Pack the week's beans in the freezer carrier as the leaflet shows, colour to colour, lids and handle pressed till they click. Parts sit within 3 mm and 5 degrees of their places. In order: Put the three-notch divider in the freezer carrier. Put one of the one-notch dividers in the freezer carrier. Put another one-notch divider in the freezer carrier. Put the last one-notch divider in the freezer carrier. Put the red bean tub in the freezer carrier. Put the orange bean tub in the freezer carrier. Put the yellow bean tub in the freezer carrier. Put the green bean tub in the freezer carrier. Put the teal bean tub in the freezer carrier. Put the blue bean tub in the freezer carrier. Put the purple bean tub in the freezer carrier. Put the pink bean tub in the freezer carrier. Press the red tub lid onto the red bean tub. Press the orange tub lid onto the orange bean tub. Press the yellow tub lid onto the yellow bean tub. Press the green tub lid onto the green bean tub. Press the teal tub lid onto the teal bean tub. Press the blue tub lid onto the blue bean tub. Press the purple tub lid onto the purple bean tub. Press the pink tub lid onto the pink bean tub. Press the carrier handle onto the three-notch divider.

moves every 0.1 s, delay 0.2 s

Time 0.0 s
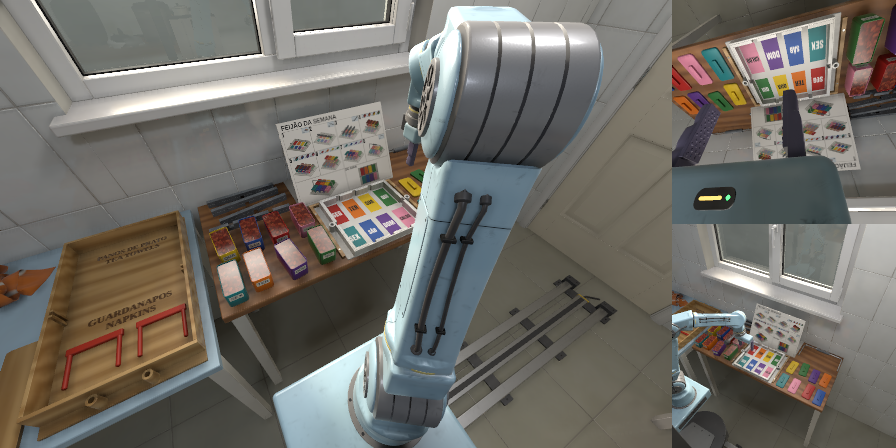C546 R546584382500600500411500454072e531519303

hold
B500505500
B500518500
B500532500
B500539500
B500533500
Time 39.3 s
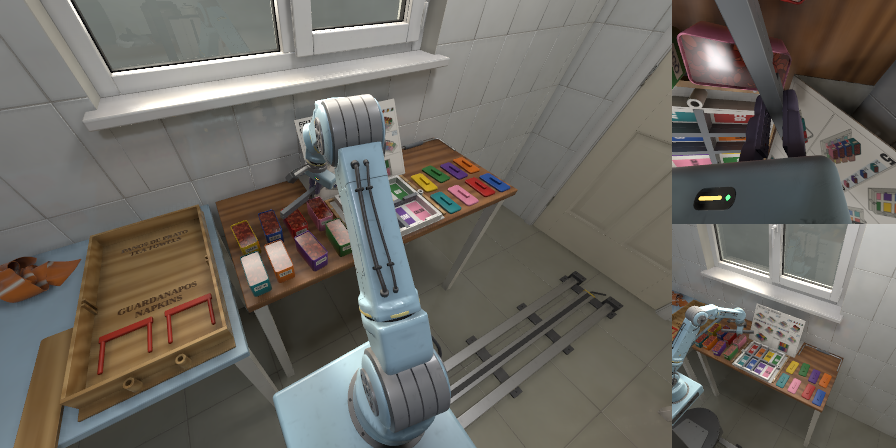C546 R485637425484598508419482556013e506548351

R544500510500481502500
R545502511500481502500
R544502511500481501500
R544502512500481501500
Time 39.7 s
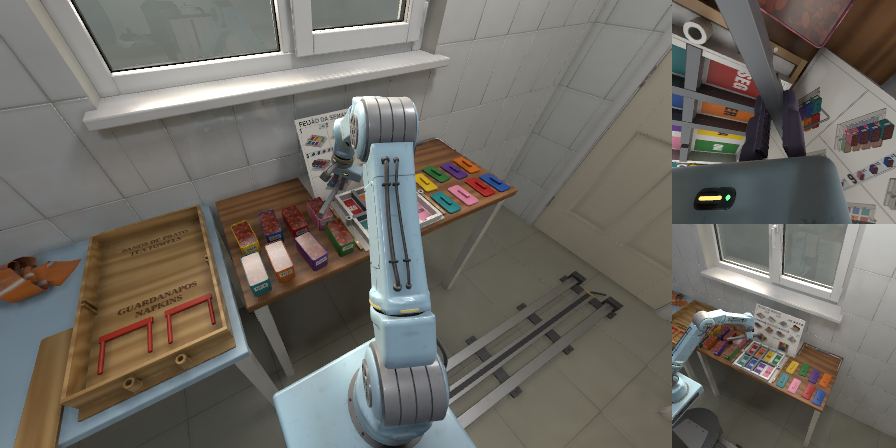C546 R504637429481598503407481531013e521550355

R544503513500481501500
R544504515500481501500
R544505515500481501500
R543506515500482501500
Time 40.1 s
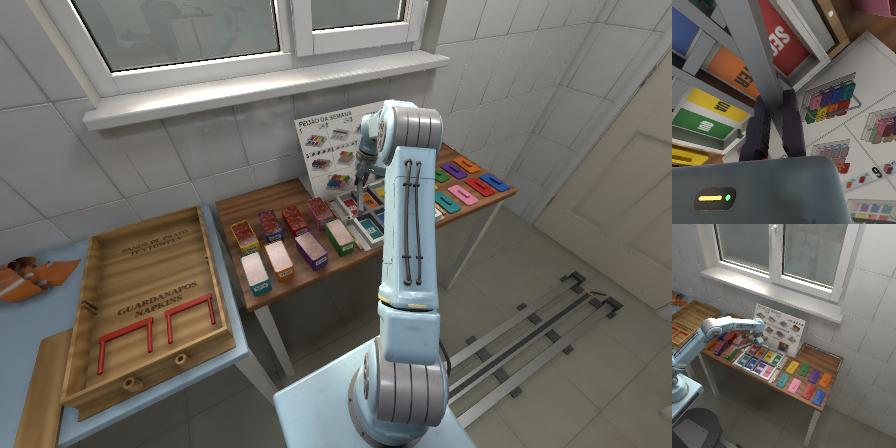C546 R523638434479598497402479502013e534556360

R545507515500481501500
R542509515500482501500
R541512514500482502500
R534516512500485501500
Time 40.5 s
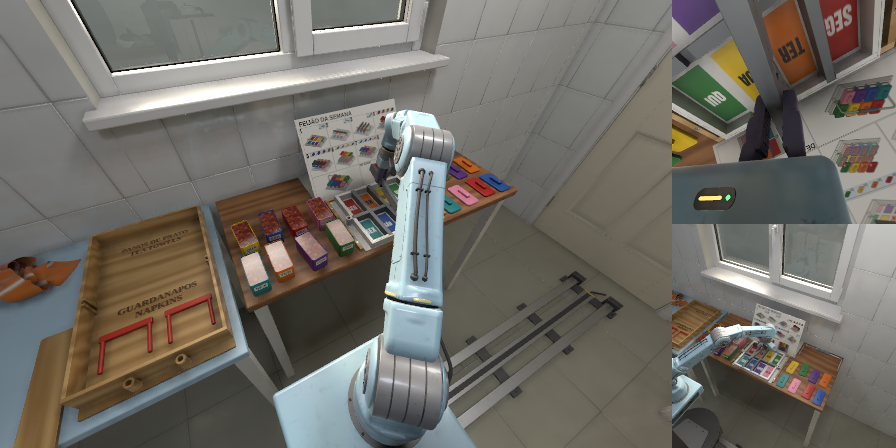C546 R542641441480597490406478475013e545568367

R525520508501490501500
R512517504501494500500
R505508502
hold
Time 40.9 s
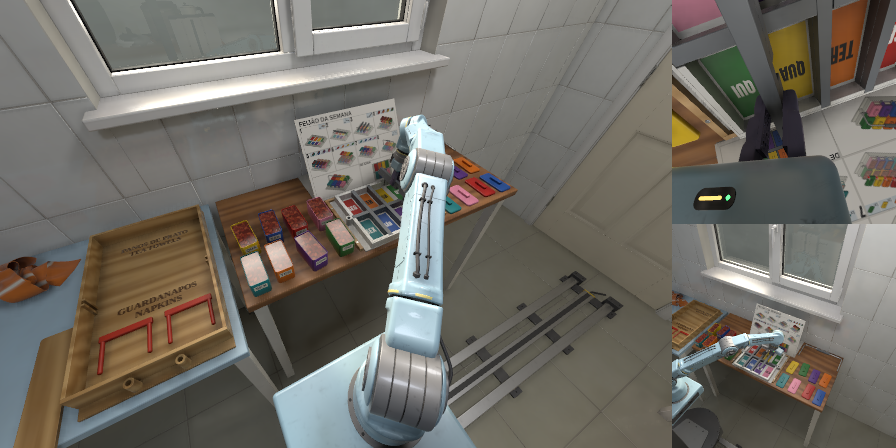C546 R555648445480597487413476457013e552584372

R500499500
hold
R502502495
R506505487
R508506485
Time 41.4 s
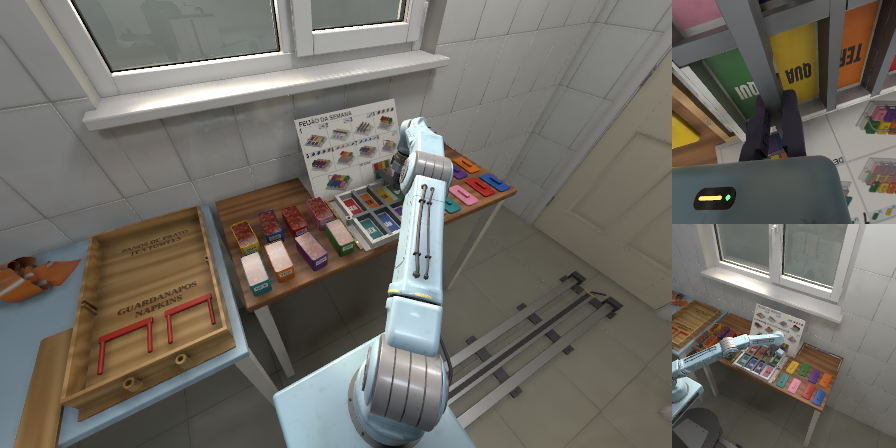C546 R556649446481597487413477456013e552587373

R505506489500500499500
R502506495
R501504498
R500503501
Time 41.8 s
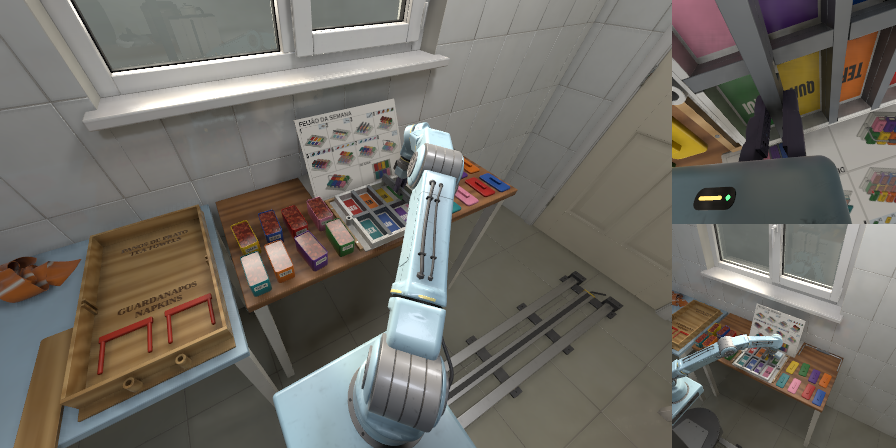C546 R558652440481597487413477456013e554580370

R499502503501500501500
R498502503502500501500
R499502502502500501500
R500502501502500500500
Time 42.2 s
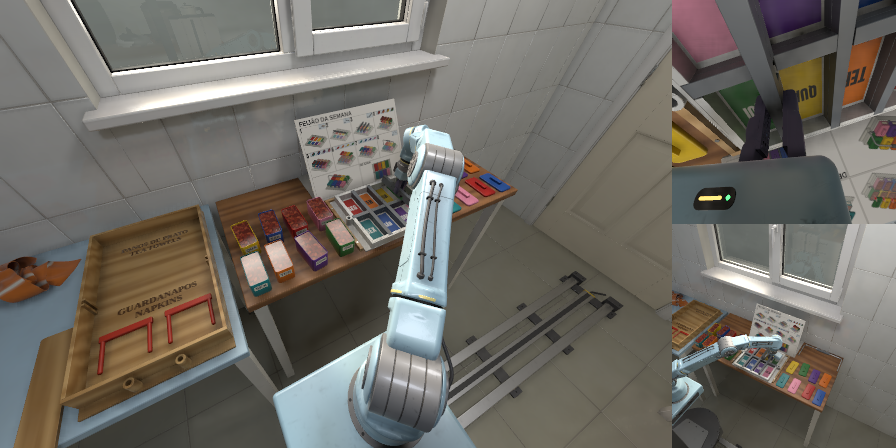C546 R558653440481597487413477456013e555581370

R502502501503500498500
R502504501504500494500
R501505501506500490500
R500507501506500488500
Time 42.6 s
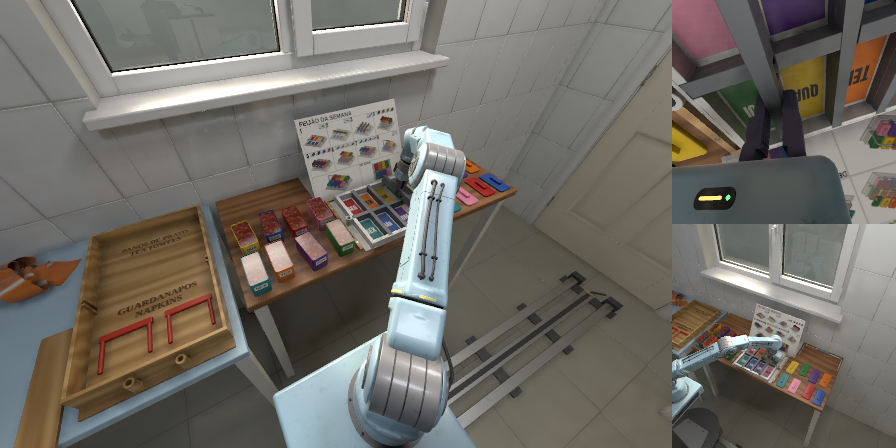C546 R559654441482598490413479455013e555579370

R500506501505500491500
R500506500503500494500
R501504498502500496500
R501506498501500497500
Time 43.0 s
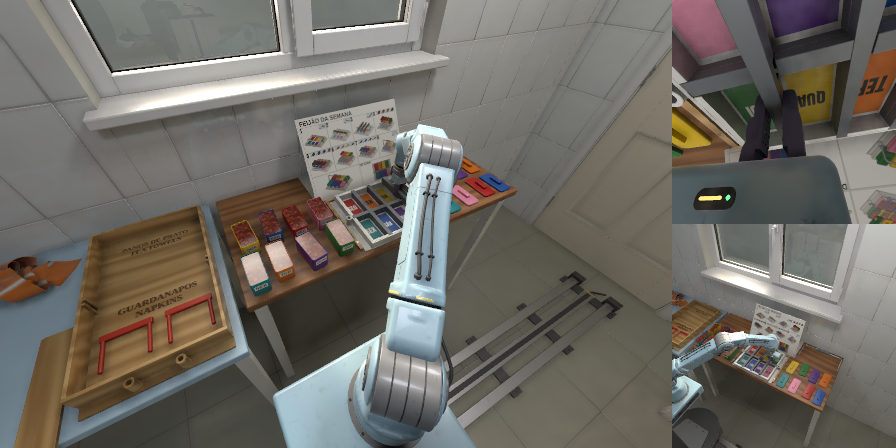C546 R558656441496600498411495454013e551573368

R500510499
R500509500
hold
R500501500
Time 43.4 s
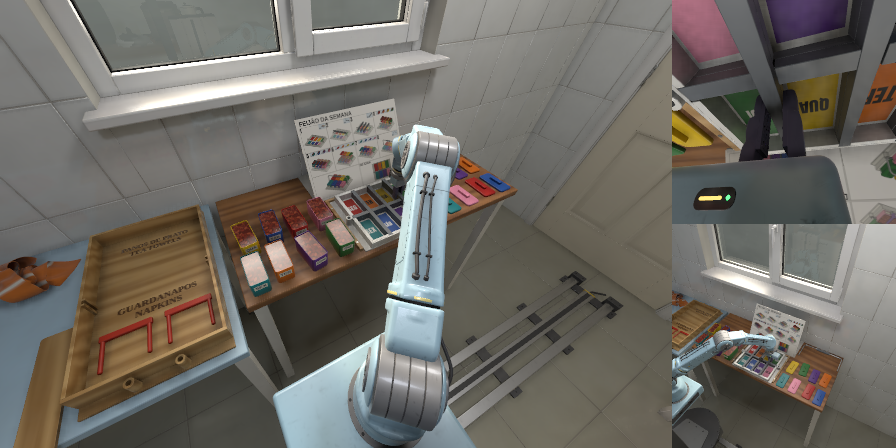C546 R559659440500600500411500454013e549572368

hold
hold
R500501500500500501511
hold
R500500500
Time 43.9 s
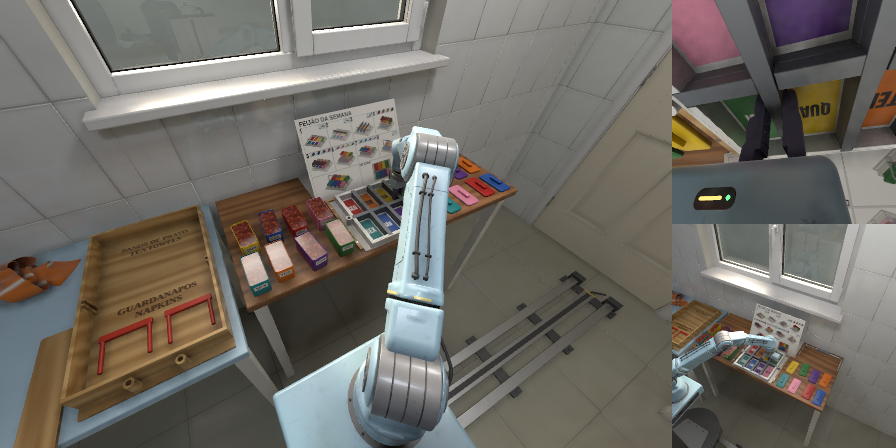C546 R559660440500600500411500454013e549573368

R500500500501500500500
R498493499
R493482496
R482475490500500500540
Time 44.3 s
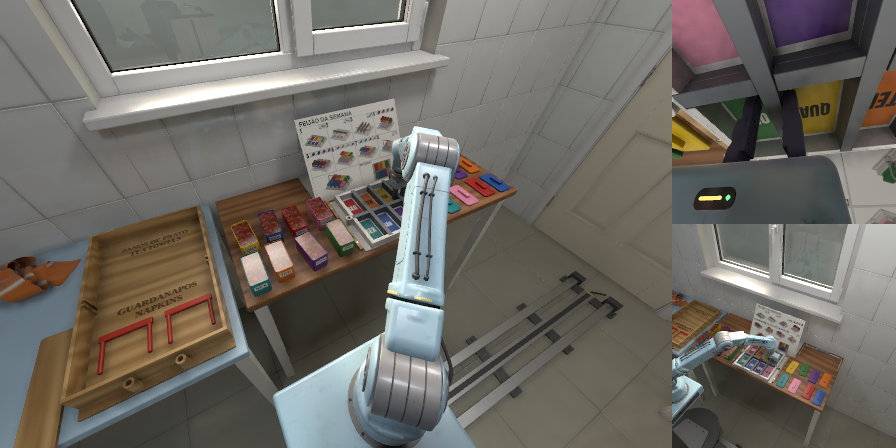C546 R558660440500600500411500454024e549573368

R470476485
R460480481500499500500
R456485479
R454489478e480477486
